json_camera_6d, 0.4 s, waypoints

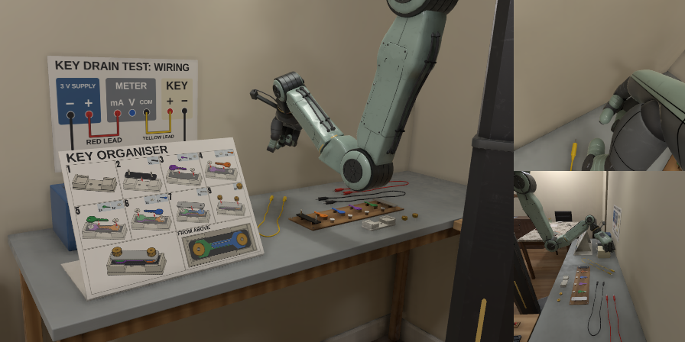R 59 -63 1518, -27 90 35, 40 -23 89, 13, tips 22 33 128, 23 78 129, 8 53 90, -13 49 79. Base. Camera 1265, 3 -97 -23
{"arm": {"position": [0.059, -0.063, 1.518], "rotation": [-0.875, -0.378, 0.303, 0.405, -0.226, 0.886], "gripper": 0.013, "thumb": [0.022, 0.033, 0.128], "index": [0.023, 0.078, 0.129], "middle": [0.008, 0.053, 0.090], "ring": [-0.013, 0.049, 0.079]}, "base": [0.000, 0.000, 0.000]}

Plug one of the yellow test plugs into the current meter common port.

{"arm": {"position": [0.057, -0.036, 1.522], "rotation": [-0.719, -0.483, 0.500, 0.646, -0.197, 0.738], "gripper": 0.014, "thumb": [0.022, 0.033, 0.129], "index": [0.024, 0.080, 0.130], "middle": [0.008, 0.052, 0.090], "ring": [-0.013, 0.049, 0.080]}, "base": [0.000, 0.000, 0.000]}
